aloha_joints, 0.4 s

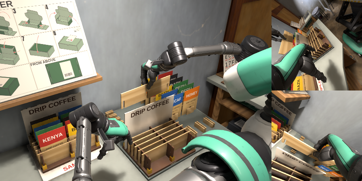R joints 119 19 -88 99 -114 88 -99, 529 47 281, 13 0 -99, 99 -1 13, 0, tips 15 41 124, 23 54 126, 6 55 125, -10 43 56, -22 42 51. L joints 77 95 -59 121 126 -72 -69, 386 285 184, 17 0 -98, 0 100 0, 72, tips 15 13 123, 15 -105 124, 6 -44 75, -10 -40 66, -21 -39 59. Torso joints 210. Base. Camera -143 596 784, 69 -50 -52, -58 -81 2
[1.352, 1.654, -1.034, 2.120, 2.197, -1.256, -1.207, 0.75, 0.015, 0.013, 0.123, 0.015, -0.105, 0.124, 0.006, -0.044, 0.075, -0.010, -0.040, 0.066, -0.021, -0.039, 0.059, 2.081, 0.324, -1.535, 1.733, -1.993, 1.540, -1.728, 0.00, 0.015, 0.041, 0.124, 0.023, 0.054, 0.126, 0.006, 0.055, 0.125, -0.010, 0.043, 0.056, -0.022, 0.042, 0.051, 0.210, 0.000, 0.000, 0.000]

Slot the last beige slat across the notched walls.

[1.352, 1.655, -1.033, 2.121, 2.196, -1.256, -1.207, 0.75, 0.015, 0.013, 0.123, 0.016, -0.105, 0.123, 0.006, -0.044, 0.075, -0.010, -0.040, 0.065, -0.021, -0.039, 0.059, 2.162, 0.336, -1.435, 2.003, -1.857, 1.737, -1.513, 0.00, 0.018, 0.061, 0.116, 0.021, 0.043, 0.122, 0.005, 0.047, 0.121, -0.010, 0.043, 0.056, -0.022, 0.042, 0.051, 0.210, 0.000, 0.000, 0.000]
